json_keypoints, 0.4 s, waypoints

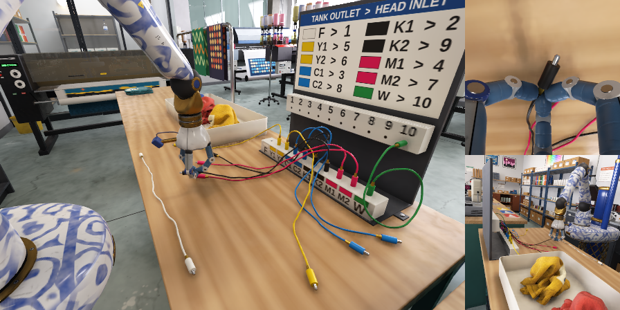R 455 208 860, 1 0 -100, 61 79 0, 2, tips 0 -14 131, 10 6 130, -1 2 132. Base. Camera 289 -339 1190, 41 80 -44, 88 -47 -3
{"arm": {"points": [453.9, 207.8, 980.1, 448.0, 198.7, 860.0, 461.6, 216.5, 860.1], "thumb": [0.0, -13.6, 131.5], "index": [10.1, 5.9, 130.4], "middle": [-1.4, 1.9, 131.6]}, "base": [0.0, 0.0, 0.000]}

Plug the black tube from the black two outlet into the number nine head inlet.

{"arm": {"points": [501.9, 173.3, 1047.6, 486.2, 164.6, 928.6, 504.3, 173.4, 927.2], "thumb": [0.0, -8.3, 129.0], "index": [5.8, 3.5, 128.1], "middle": [5.2, -3.4, 126.2]}, "base": [0.0, -0.1, 0.000]}
